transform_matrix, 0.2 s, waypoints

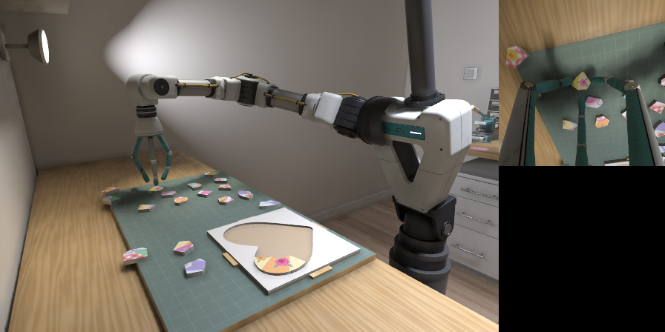R 677 -474 858, 0 1 -100, -82 58 1, 43, tips 0 -28 199, 24 14 199, -24 14 200. Base. Camera 794 505 1169, -40 -87 -28, -90 43 -3
matrix: -0.578 -0.816 -0.004 0.677 -0.816 0.578 0.005 -0.474 -0.002 0.007 -1.000 0.858; gripper: 0.043; thumb: 0.000 -0.028 0.199; index: 0.024 0.014 0.199; middle: -0.024 0.014 0.200
base: 0.000 0.000 0.000

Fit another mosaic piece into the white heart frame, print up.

matrix: -0.578 -0.816 -0.004 0.678 -0.816 0.578 0.005 -0.473 -0.002 0.007 -1.000 0.848; middle: -0.024 0.013 0.200
